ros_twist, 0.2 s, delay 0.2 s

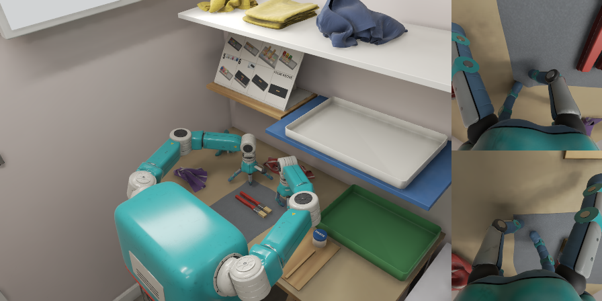R 554 -1 13, 0 0 -100, -71 70 0, 17, tips 0 -15 123, 96 0 109, 0 16 123, -94 0 111. L 556 219 13, 0 0 -100, -70 -71 0, 19, tips 0 13 123, 97 0 108, 0 -20 123, -97 0 108. Base. Camera -340 -722 1153, 51 62 -59, 73 -68 -8

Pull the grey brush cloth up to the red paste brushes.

right_twist: {linear: {x: -0.007, y: 0.009, z: 0.001}, angular: {x: 0.00, y: 0.00, z: 0.00}}
right_gripper: {position: 0.003}
right_thumb: {thumb_x: 0.000, thumb_y: 0.014, thumb_z: 0.001}
right_index: {index_x: 0.000, index_y: 0.000, index_z: 0.000}
right_middle: {middle_x: 0.000, middle_y: -0.007, middle_z: 0.000}
right_ring: {ring_x: 0.000, ring_y: 0.000, ring_z: 0.000}
left_twist: {linear: {x: -0.006, y: -0.009, z: 0.000}, angular: {x: 0.00, y: 0.00, z: 0.00}}
left_gripper: {position: 0.011}
left_thumb: {thumb_x: 0.000, thumb_y: -0.013, thumb_z: 0.001}
left_index: {index_x: 0.000, index_y: 0.000, index_z: 0.000}
left_middle: {middle_x: 0.000, middle_y: 0.000, middle_z: 0.000}
left_ring: {ring_x: 0.000, ring_y: 0.000, ring_z: 0.000}
cmd_vel: {linear: {x: 0.000, y: 0.000}, angular: {z: 0.00}}
